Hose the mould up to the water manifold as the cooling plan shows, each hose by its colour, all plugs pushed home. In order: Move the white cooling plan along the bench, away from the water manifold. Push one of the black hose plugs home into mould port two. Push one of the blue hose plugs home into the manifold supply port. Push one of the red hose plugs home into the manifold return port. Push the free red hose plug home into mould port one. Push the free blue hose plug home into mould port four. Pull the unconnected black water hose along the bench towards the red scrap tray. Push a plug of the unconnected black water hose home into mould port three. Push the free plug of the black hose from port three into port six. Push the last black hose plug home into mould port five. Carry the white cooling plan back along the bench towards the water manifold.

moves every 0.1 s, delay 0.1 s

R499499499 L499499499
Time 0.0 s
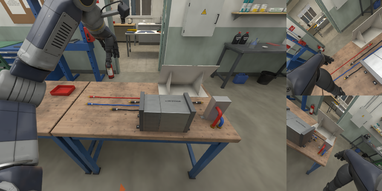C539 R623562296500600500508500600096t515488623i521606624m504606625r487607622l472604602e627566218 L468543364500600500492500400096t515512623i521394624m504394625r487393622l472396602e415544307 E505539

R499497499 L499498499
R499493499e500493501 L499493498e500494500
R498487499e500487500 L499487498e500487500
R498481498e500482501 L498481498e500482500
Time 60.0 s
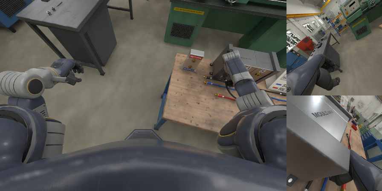C566 R647664349500600500596501472025t515527624i521567625m504566625r487567622l472569609e605595280 L426605322500598521499521402025t515473624i521433625m505433625r488432621l473430609e408617235 E500566

hold
hold
Rt500504500i500496500m500496500r500496500l500497500
R499499499t500505499i500497499m500499499r500494500l500494500
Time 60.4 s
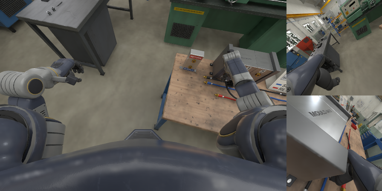C566 R647664348499600500596501472025t515527624i521567625m504566625r487567622l472569609e605595280 L426605322500598521499521402025t515473624i521433625m505433625r488432621l473430609e408617235 E500566

Rt500503500i500497500m500497500r500497500l500497500
Rt500505499i500497499m500499500r500494500l501495500
Rt501512496i500493498m500497499
Rt500502500i500499500m500499500r500496499l500498500
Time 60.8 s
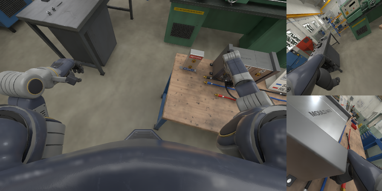C566 R647664348499600500596501472014t515533624i521562625m504563625r487562622l472562609e605595280 L426605322500598521499521402025t515473624i521433625m505433625r488432621l473430609e408617235 E500566

Rt500505499i500498500m500498500r500497499l500499500
Rt501512496i500494498m500497499l500499500
Rt502518494i500491497m500495498r501496499l500498500
Ri500491497l500498500
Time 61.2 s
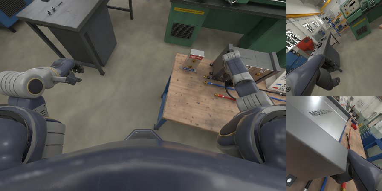C566 R647664348499600500596501472008t515537623i521559624m504560624r487561622l473560609e605596280 L426605322500598521499521402025t515473624i521433625m505433625r488432621l473430609e409617235 E500566

hold
Rm500496499r500495499l500499500
Ri499490497
Rl500499500
Rt502516494m501496499
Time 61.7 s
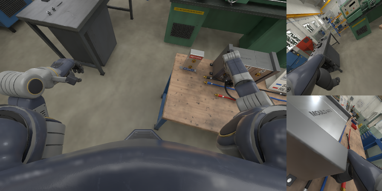C566 R647664348499600500596501472007t515538623i521559625m504559624r487560622l472558609e605596280 L426605322500598521499521402025t515473624i521433625m505433625r488432621l473430609e409617235 E500566

Ri499490497r501496499l500499500
Rm500495499
Rt502517494
R499498501i500489496r500495499l500499500
R499498503
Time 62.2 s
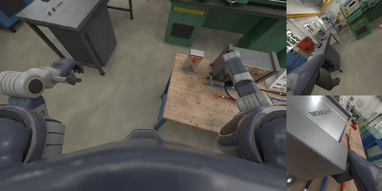C566 R647664348499600500596501472007t515537623i521559625m504559625r487559623l472557609e605596280 L426605322500598521499521402025t515473624i521433625m505433625r488432621l473430609e409617235 E500566

R500498506t502518493m501495498l500499500
R500497509r501494498
R500496513
R500496516
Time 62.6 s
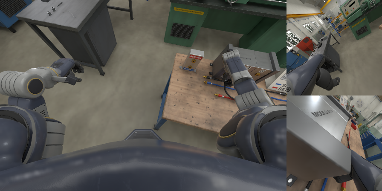C566 R647664350499600499596501471007t514537623i522559625m504559625r487557623l472556609e604595283 L426605322500598521499521402025t515473624i521433625m505433625r488432621l473430609e409617236 E500566

R500496517
R500496517
R500497516r501494498
R500496517502498499500
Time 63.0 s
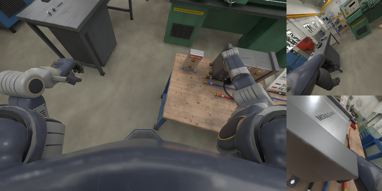C566 R647663352499600498595501470006t513538623i521559625m504559625r487557623l472556609e603593288 L426605323500598521499521402025t515473624i521433625m505433625r488432621l473430609e409617237 E500566

R500497517
R500498515
R500498510
R500498504
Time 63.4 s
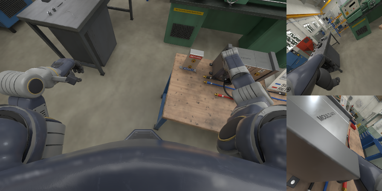C566 R647663353499600498595500470006t512538623i521559625m504559625r486558623l472556609e602593289 L426605323500598521499521402025t515473624i521433625m505433625r488432621l473430609e409617237 E500566

R500498499
R500498495
R499498495e506500492
hold
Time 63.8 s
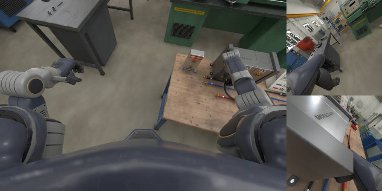C566 R647663350500600500596500472006t513538623i521559625m505559625r487557623l472556609e604595282 L426605322500598520499520402025t515473624i521433625m505433625r488432621l473430609e408617235 E500566

hold
hold
Rr501495498
R500498498t503511497i499494498m500498499r501499499l500503500
Rt502498500i499502500m499504500r500506499l500507500
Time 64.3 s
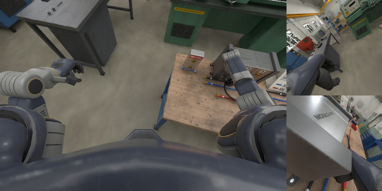C566 R647663349500600500596500472006t513538623i522559625m505559625r487556623l472556609e605594281 L426605322500598521499521402025t515473624i521433625m505433625r488432621l473430609e408617235 E500566

Rt502490501i499508500m499508500r500509499l500509500
Rt501489501i500508500m500508500r500510499l500508500
Rt500491501l500507500
Rt500496500r500503500
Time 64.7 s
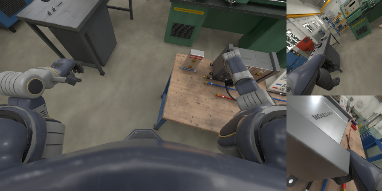C566 R647663349500600500596500472017t515532624i521564625m504564625r487564621l472564609e605594281 L426605322500598521499521402025t515473624i521433625m505433625r488432621l473430609e409617235 E500566

R499500500t500499500
hold
hold
hold
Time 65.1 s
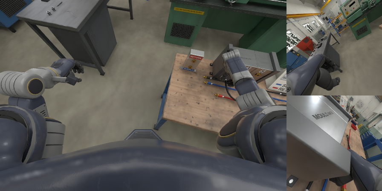C566 R647663350500600500596500472027t515526624i521568625m504568625r487568621l472569609e605594281 L426605322500598521499521402025t515473624i521433625m505433625r488432621l473430609e409617235 E500566

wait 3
R499497499
R499491497
R499484495
R497477493500497500500
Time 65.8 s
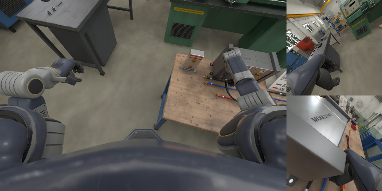C566 R647661349500600500596500472027t515526624i521568625m504568625r487568621l472569609e606594280 L426605322500598521499521402025t515473624i521433625m505433625r488432621l473430609e409617235 E500566

R495473493500493500500
R493479496500486500500
R492487499500479500500
R490492501500475500500e509501476
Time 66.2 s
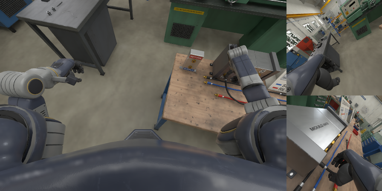C566 R645652347500600500599500483027t515526624i521568625m504568625r487568621l472569609e610594273 L426605322500598521499521402025t515473624i521433625m505433625r488432621l473430609e409617235 E500566

R489493501500474500500e509500476
R489495501500473500500e507501476
R489497501501473500500e506501477
R488501501501473500500
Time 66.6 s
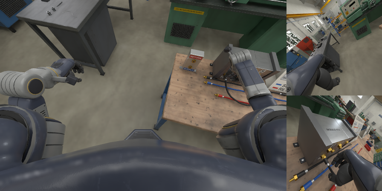C566 R640649348500600500596500527027t515526624i521568625m504568625r487568621l472569609e613595263 L426606322500598521499521402025t515473624i521433625m505433625r488432621l473430609e409617235 E500566

R489504501500473500500
R489507501500473501500
R490509501501473501500e503499483
R491511501501473500500e504496486
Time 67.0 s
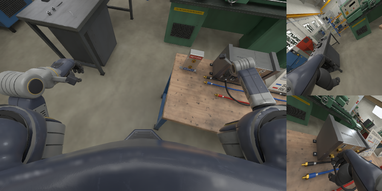C566 R636651349500600500581500559027t515526624i521568625m504568625r487568621l472569609e615596254 L426606322500598521499521402025t515473624i521433625m505433625r488432621l473430609e409617235 E500566

R492512501501473499500e504495489
R492512500500475500500
R493511500500478500500
R494508500501482500500
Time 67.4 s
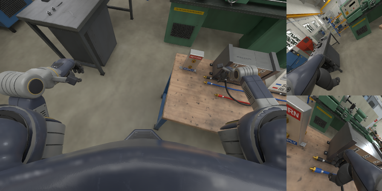C566 R632658350500600500547500588027t515526624i521568625m504568625r487568621l472569609e616594249 L426606322500598521499521402025t515473624i521433625m505433625r488432621l473430609e409618235 E500566

R495507500500486500500
R497504500500490500500
R498503499500493500500
hold
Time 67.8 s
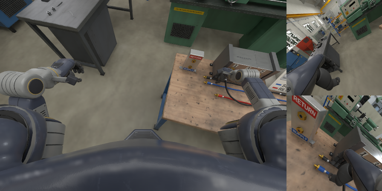C566 R630660351500600500530500596027t515526624i521568625m504568625r487568621l472569609e617592249 L426606322500598521499521402025t515473624i521433625m505433625r488432621l473430609e409617235 E500566

R499500499500499500500
R499499499
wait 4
R498500499
hold
hold
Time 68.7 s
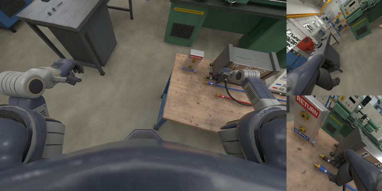C566 R630661350500600500528500596027t515526624i521568625m504568625r487568621l472569609e617592249 L426606322500598521499521402025t515473624i521433625m505433625r488432621l473430609e409617235 E500566

hold
R497505500
R495513501
R493520502e496507507
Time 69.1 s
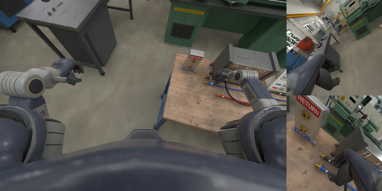C566 R629662351500600500528500596027t515526624i521568625m504568625r487568621l472569609e617593249 L426606322500598521499521402025t515473624i521433625m505433625r488432621l473430609e409618235 E500566

R493523503e495507509
R495521502
R498518500
R499513499
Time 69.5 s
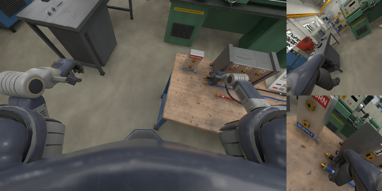C566 R627672352500600500528500596027t515526624i521568625m504568625r487568621l472569609e615596252 L426606322500598521499521402025t515473624i521433625m505433625r488432621l473430609e409617235 E500566

R499508499
hold
Rt500501500
hold
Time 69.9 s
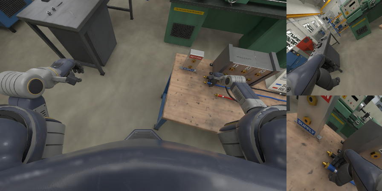C566 R627675352500600500528500596027t515526624i521568625m504568625r487568621l472569609e614598253 L426606322500598521499521402025t515473624i521433625m505433625r488432621l473430609e409617236 E500566

hold
Rt501501500
R500500499t501504500i500497500m500497500r500496500l500495500
Ri500496500m500496500l500494500
Rt500505500i500496500m500496500r500495500l500494500
R499500499t500505500i500496500m500496500r500495500l500494500
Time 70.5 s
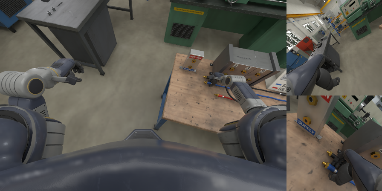C566 R627675352500600500528500596023t515527624i521565625m504565625r487565621l472565610e614598253 L426606322500598521499521402025t515473624i521433625m505433625r488432621l473430609e409617236 E500566

Rt500505500i500496500m500496500r500495500l500494500
Rt500505500i500495500m500496500r500495500l501494500
Rt500503500i499500500m500496500r500495500l501494500
Rt500501499m500496500r500495500l500495500
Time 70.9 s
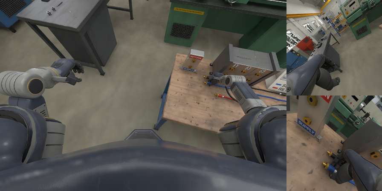C566 R627675352500600500528500596015t515530625i521561626m504560625r487558621l472557610e614598253 L426606322500598521499521402025t515473624i521433625m505433625r488432621l473430609e409617236 E500566

Rt501507498i500496499m500499500l500500499
Rt502516496i500491498m500498499
Rt502524492i500487496m500496497l500502500
Rt502526491i499487495m500495497
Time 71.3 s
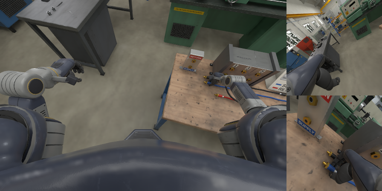C566 R627675352500600500528500596013t515532625i521561626m504559625r487555622l473555609e614598253 L426606322500598521499521402025t515473624i521433625m505433625r488432621l473430609e409617236 E500566

Ri499486495
hold
hold
Rr500498500
R499500499
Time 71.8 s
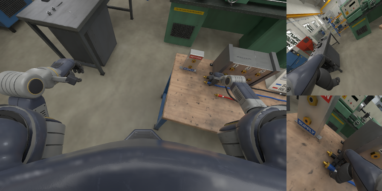C566 R627675352500600500528500596012t515533625i520561626m504559625r487556622l472556609e614598253 L426606322500598521499521402025t515473624i521433625m505433625r488432621l473430609e409617236 E500566

R495498496500502500500
R489496491500506500500
R480495484500511500500
R471495479500516500500
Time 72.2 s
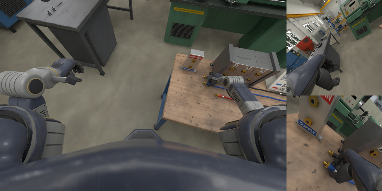C566 R623674349500600500533500594012t515533625i520561626m504559625r487556622l472556609e612599250 L426606322500598520499520402025t515473624i521433625m505433625r488432621l473430609e408617235 E500566

R463496476500521500500e470531477
R459496475500526500500e462534483
R459496480500528500500e458533493
R461497486499529500500e459528504
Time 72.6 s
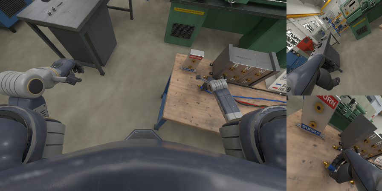C566 R608673340500600501563500578012t515533625i520561626m504559625r487556623l472556609e600612241 L426605322500598521499521402025t515473624i521433625m505433625r488432621l473430609e409617236 E500566

R463498488499529500500e463523511
R463499489499529500500e467518516
R467496494499529500500e476511525
R471494500499529500500e490502536
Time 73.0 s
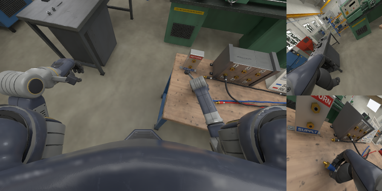C566 R592671335500600501590500544012t515533625i520561626m504559625r487556623l472556609e584623244 L426606322500598520499520402025t515473624i521433625m505433625r488432621l473430609e409617236 E500566

R478491510499528500500e504493549
R484487519499528500500e507487558
R488485524499527500500e501483560
R489484526500525500500e495481555
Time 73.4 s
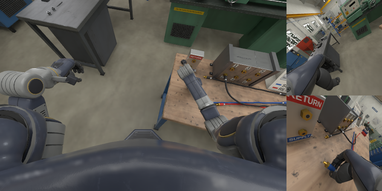C566 R584667341500600500600500503012t515533625i520561626m504559625r487556623l472556609e583621263 L426605322500598521499521402025t515473624i521433625m505433625r488432621l473430609e409617236 E500566

R494485527499517501500m500494498r501494498
R501487527498508501500
R504491522498502501500
R504494514
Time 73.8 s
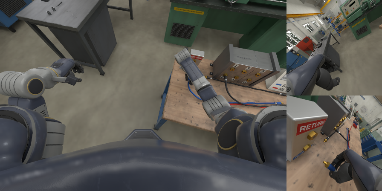C566 R582661353500600498598500482012t515533625i520561626m504559625r487555623l472556609e581613283 L426606322500598521499521402025t515473624i521433625m505433625r488432621l473430609e409617235 E500566

R503497506
hold
R500499499500500500500
hold
hold
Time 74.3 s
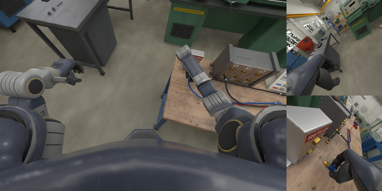C566 R583661356499600497598500482012t515533625i520561626m504558625r487555623l472556609e580610287 L426605322500598521499521402025t515473624i521433625m505433625r488432621l473430609e409617235 E500566

R501498499 L500502499
Re502504502 L500506499e499506501
Re503509503 L500511499e497511502
R500499499e503512504 L500515499e497515502
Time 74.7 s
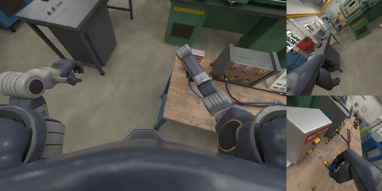C566 R583659356499600497598500482012t515533625i520561626m504558625r487555623l472556609e581610287 L426606322500598521499521402025t515473624i521433625m505433625r488432621l473430609e409618235 E500566

Re503512504 L500516499e498516501
Re503513504 L500517498e499517501
Re502513504 L500516498e499517501
Re502511504 L500514498e499515501
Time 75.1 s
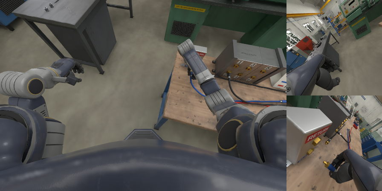C566 R583652356499600497598500482012t515533625i520561626m504558625r487555623l472556609e582608288 L426606322500598521499521402025t515473624i521433625m505433625r488432621l473430609e409617235 E500566

R500500499e501508504 L501511499e499511501
Re501505503 L500507499e499507501
hold
hold
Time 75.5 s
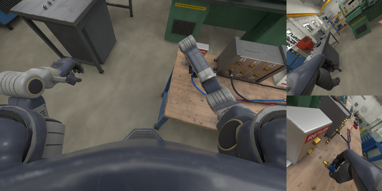C566 R583647356499600497598500482012t515533625i520561626m504558625r487555623l472556609e583607289 L426605322500598521499521402025t515473624i521433625m505433625r488432621l473430609e409617235 E500566

R501500500
R502501503
R502501508499500500500
R503502512499501500500
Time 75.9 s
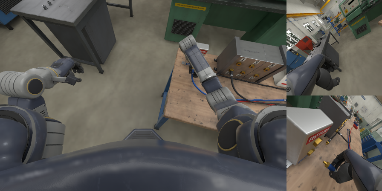C566 R584647357499600497598500482012t515533625i520561626m504558625r487555623l472556609e583607290 L426605322500598521499521402025t515473624i521433625m505433625r488432621l473430609e409617235 E500566

R504503514
R504502514
R504501513
R503500511500500500500
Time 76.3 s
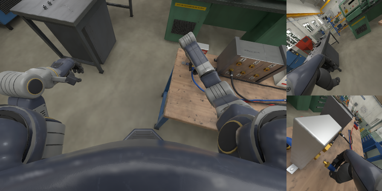C566 R585648363499600496598500481012t515533625i520561626m504558625r487555623l472556609e581603295 L426606322500598521499521402025t515473624i521433625m505433625r488432621l473430609e409617235 E500566

R503500507
R502499506
R502499505
R502499505
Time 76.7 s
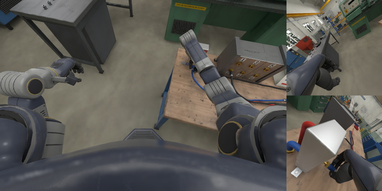C566 R586648367499600495598500481012t515533625i520561626m504558625r487555623l472556609e580600298 L426605322500598521499521402025t515473624i521433625m505433625r488432621l473430609e409617235 E500566

R502499505
R502499505
R501499505
hold
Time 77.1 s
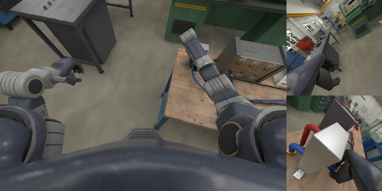C566 R587649369499600495598500481012t515533625i520561626m504558625r487555623l472556609e579599300 L426605322500598521499521402025t515473624i521433625m505433625r488432621l473430609e409617235 E500566

R501499503
hold
L501500500
Rt504529488i500483494m501493497l500499500
R501498504500500500500t505534485i500480493m501491496
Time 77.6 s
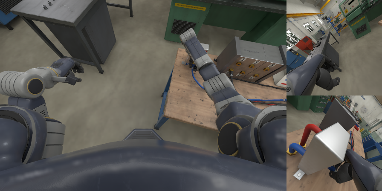C566 R587649370499600495598500481012t514533625i520561626m504559625r487555623l472556609e578598301 L426605322500598521499521402025t515473624i521433625m505433625r488432621l473430609e409617236 E500566

R501499507t505535484i500480492
R501499509i499479492r501494497
R501498511501500500500m501490496r501493497l500499500
R502497514
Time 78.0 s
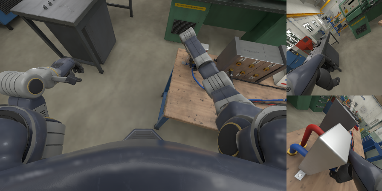C566 R587649371499600493598500481011t514534624i523561626m504559625r487556623l472555609e577596303 L426605322500598521499521402025t515473624i521433625m505433625r488432621l473430609e409617236 E500566

R502497515
R502497516t507536483i497478491r502492497
R502497516
R502497515
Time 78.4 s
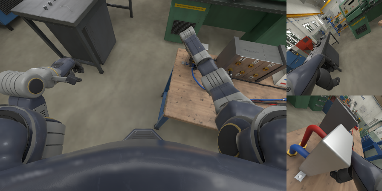C566 R588649373499600492598500479011t511534624i525560626m504560626r486555623l472554609e575594307 L426605323500598521499521402025t515473624i521433625m505433625r488432621l473430609e409617237 E500566

Rt510537483m500487494l500499500
R500497508
R499498503
R499498500
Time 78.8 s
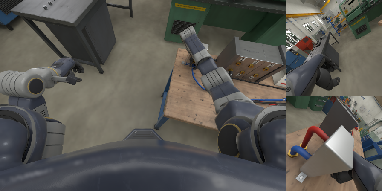C566 R588649373499600492598500479012t509533624i527560626m504561627r487554623l472553609e575594306 L426605323500598521499521402025t515473624i521433625m505433625r488432621l473430609e409617237 E500566

R498498497
R498498497
hold
hold
